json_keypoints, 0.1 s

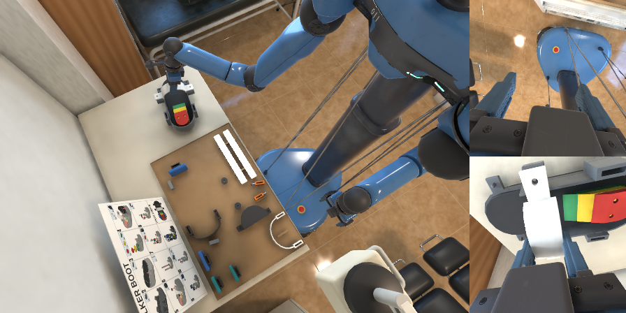R 455 -566 126, 25 -5 -97, 20 98 0, 43. L 166 216 104, 0 0 -100, 0 -100 0, 94. Base. Camera 546 169 1121, -16 -30 -94, -87 50 -1
{"right": {"points": [424.7, -560.0, 241.7, 448.7, -597.3, 125.9, 461.4, -535.6, 125.7]}, "left": {"points": [165.6, 215.8, 224.4, 165.6, 158.8, 104.4, 165.6, 272.8, 104.4]}, "base": [0.0, 0.0, 0.000]}

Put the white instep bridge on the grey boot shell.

{"right": {"points": [424.7, -560.0, 236.4, 449.8, -592.5, 120.6, 460.4, -540.5, 120.5]}, "left": {"points": [165.6, 215.7, 224.5, 165.5, 158.7, 104.5, 165.5, 272.7, 104.5]}, "base": [-0.1, -0.1, 0.001]}
